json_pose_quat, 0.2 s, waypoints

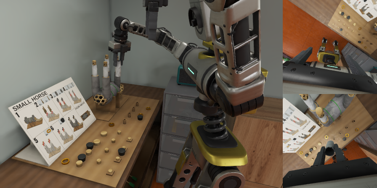R 400 -364 375, 12 -13 -99, -76 -65 0, 29. L 274 56 582, 0 0 -100, 0 -100 0, 110. Base. Camera 333 674 648, -6 -92 -40, -100 5 3
{"right": {"position": [0.400, -0.364, 0.375], "rotation": [0.034, 0.906, -0.415, 0.080], "gripper": 0.029}, "left": {"position": [0.274, 0.056, 0.582], "rotation": [0.001, 1.000, 0.000, 0.000], "gripper": 0.110}, "base": [0.000, 0.000, 0.000]}

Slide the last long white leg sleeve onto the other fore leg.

{"right": {"position": [0.400, -0.414, 0.397], "rotation": [0.039, 0.902, -0.423, 0.080], "gripper": 0.026}}
